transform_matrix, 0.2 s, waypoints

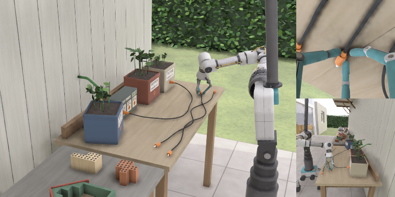R 442 -674 836, 8 -36 -93, 99 12 4, 20, tips 0 -16 200, 13 8 199, -15 9 200. Base. Camera 123 1872 1871, 24 -89 -39, -96 -27 1
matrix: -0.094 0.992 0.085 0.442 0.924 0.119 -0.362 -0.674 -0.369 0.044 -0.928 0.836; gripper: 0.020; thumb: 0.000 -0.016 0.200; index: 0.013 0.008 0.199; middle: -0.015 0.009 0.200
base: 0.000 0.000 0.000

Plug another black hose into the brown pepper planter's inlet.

matrix: -0.095 0.992 0.083 0.442 0.924 0.118 -0.363 -0.674 -0.370 0.042 -0.928 0.833; gripper: 0.014; index: 0.009 0.005 0.199; middle: -0.013 0.008 0.199
